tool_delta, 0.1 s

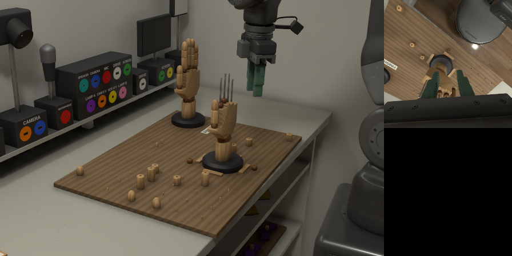R 156 361 1150, 0 100 0, 23 0 -97, 34. Base. Camera 585, 1 38 93, 100 -3 0

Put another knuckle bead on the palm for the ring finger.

R505502522500500518500 B500500500
